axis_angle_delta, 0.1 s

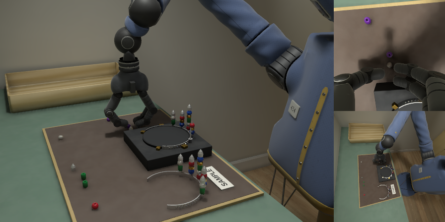R 656 -138 815, 0 0 -100, -100 -8 0, 17, tips 0 -21 159, 15 19 160, -15 19 160. Base. Camera 767 856 1262, -20 -91 -37, -98 22 0

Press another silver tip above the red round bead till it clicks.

position: 0.0 -0.1 -0.7; thumb: 0.0 0.0 0.0; index: 0.0 0.0 0.0; middle: 0.0 0.0 0.0
base: 0.0 0.0 0.0
